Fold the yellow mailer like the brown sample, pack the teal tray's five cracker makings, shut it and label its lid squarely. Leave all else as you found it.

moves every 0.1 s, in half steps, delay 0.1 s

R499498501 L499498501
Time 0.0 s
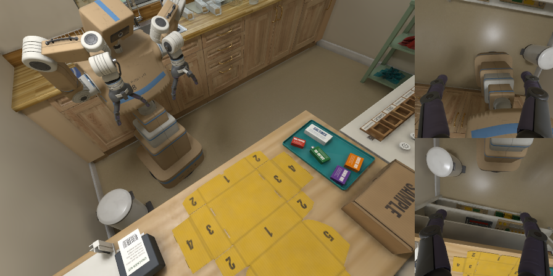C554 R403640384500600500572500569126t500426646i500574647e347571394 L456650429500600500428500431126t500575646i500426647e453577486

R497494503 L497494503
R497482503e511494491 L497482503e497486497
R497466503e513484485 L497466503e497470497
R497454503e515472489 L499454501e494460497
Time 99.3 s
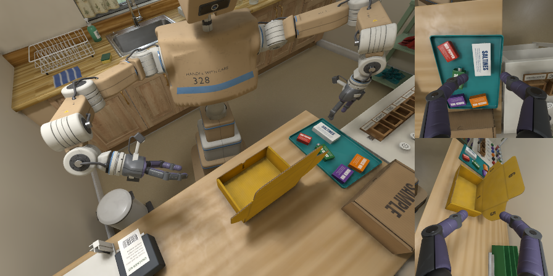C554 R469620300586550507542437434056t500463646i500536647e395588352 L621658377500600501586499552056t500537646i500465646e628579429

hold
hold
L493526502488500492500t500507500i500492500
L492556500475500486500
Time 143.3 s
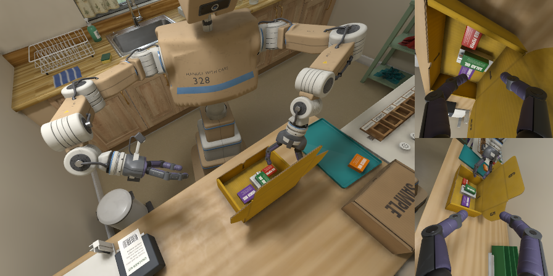C554 R469620300586550507542437434056t500463646i500536647e395588352 L553661323481592467590503456058t500537646i500463646e601586388

L620510537507446495500
L622512526503446494500
L621516518500448494500
L623518513497448495500
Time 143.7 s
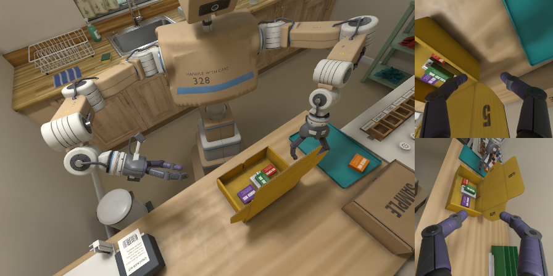C554 R469620300586550507542437434056t500463646i500536647e395588352 L580663331497594466600502496058t500537646i500463646e612587397

L621520512497448495500
L622520510494450495500e521516522
L620518511490452493500e521516524
L621518512487452494500e520518523
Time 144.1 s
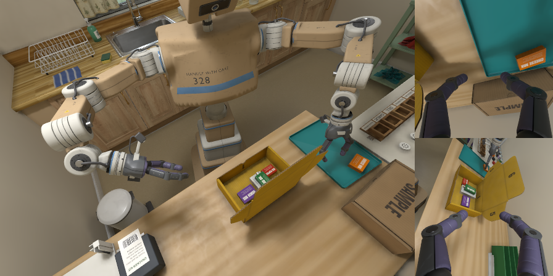C554 R469620300586550507542437434056t500463646i500536647e395588352 L607668333513593466594499534058t500537646i500463646e619590405

L615518512487454494500
L597514509490462493500
L570508506493472496500
L537502504496484496500
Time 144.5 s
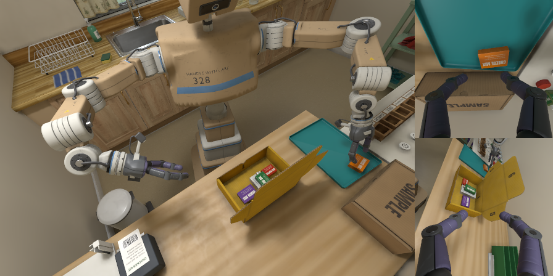C554 R469620300586550507542437434056t500463646i500536647e395588352 L632672335529589465578500563058t500537646i500463646e624594410

L511498502497494497500
hold
hold
hold
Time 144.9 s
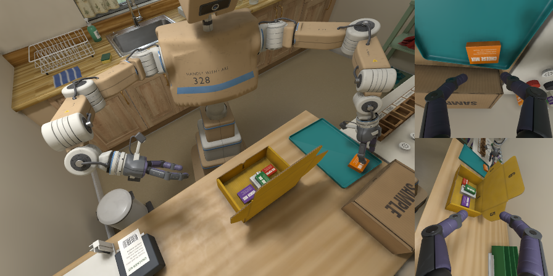C554 R469620300586550507542437434056t500463646i500536647e395588352 L638673335532588466573500569058t500537646i500463646e624595410

hold
L494496500
hold
L496496502
hold
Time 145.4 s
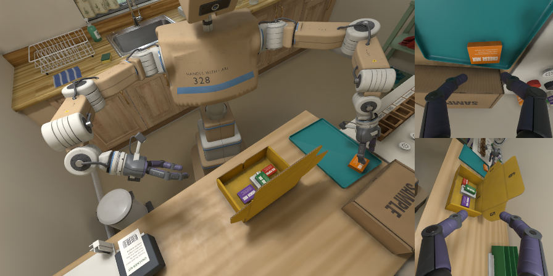C554 R469620300586550507542437434056t500463646i500536647e395588352 L637673335532588466573500568058t500537646i500463646e624595410

hold
L497504503t500502500i500498500
L497514503t500514500i500486500
L497516503
L499516504
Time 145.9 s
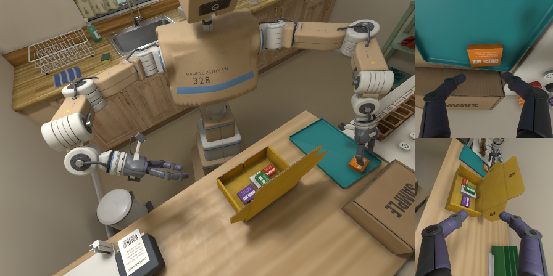C554 R469620300586550507542437434056t500463646i500536647e395588352 L637675335532588466573500568072t500545646i500457647e624596410

L499516504
L499516504
L497514503
L497512503
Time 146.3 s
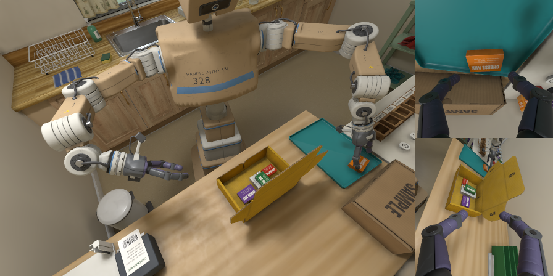C554 R469620300586550507542437434056t500463646i500536647e395588352 L637680335532588466573500569085t500551646i500450646e624599410

L499512501
L499512501
L499510501
L497512503
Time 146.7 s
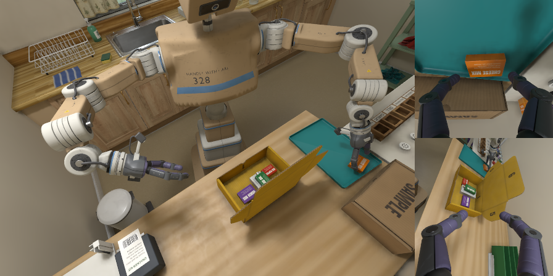C554 R469620300586550507542437434056t500463646i500536647e395588352 L637683335532588466573500568085t500551646i500450646e624600409

L497522503
L499528501
L500518503
hold
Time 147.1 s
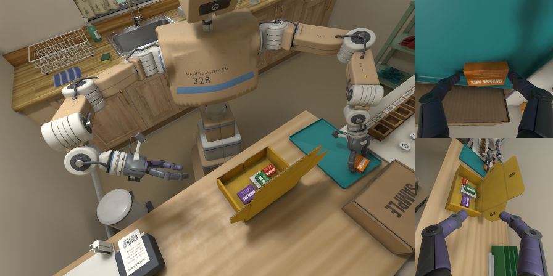C554 R469620300586550507542437434056t500463646i500536647e395588352 L637688335532588466573500568085t500551646i500450646e623602408

hold
hold
Lt500493500i500505500
L499498501
Li500505500
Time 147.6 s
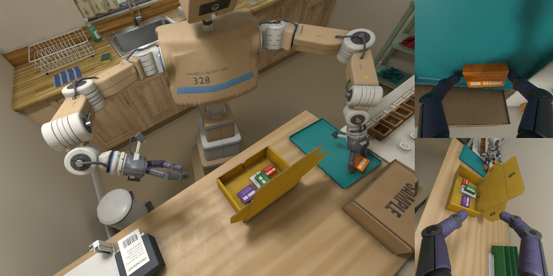C554 R469620300586550507542437434056t500463646i500536647e395588352 L637688335532588466573500568080t500548646i500451646e623603408

Lt500499500i500505500
Li500505500
Lt500499500i500505500
Lt500504500i500505500
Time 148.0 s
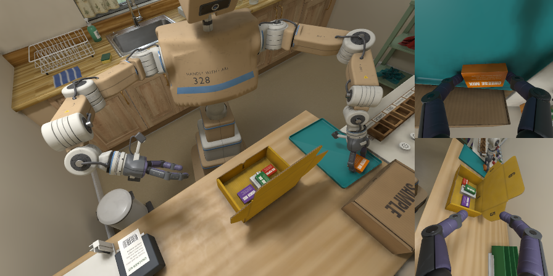C554 R469620300586550507542437434056t500463646i500536647e395588352 L637688335532588466573500568072t500545646i500457646e623603408

Li500505500
Li500505500
Lt500501500i500505500
Li500505500
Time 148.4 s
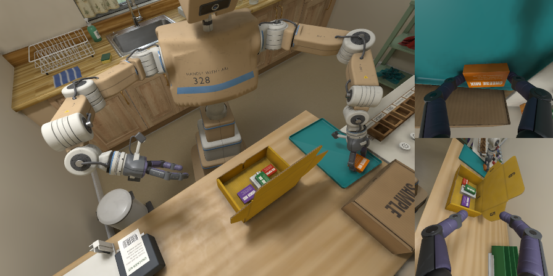C554 R469620300586550507542437434056t500463646i500536647e395588352 L637688335532588466573500568070t500549646i500462646e623603408

Li500505500
Lt500497500i500502500
Lt500492500i500507499
Lt500488500i500512498
Lt500488499i500515497
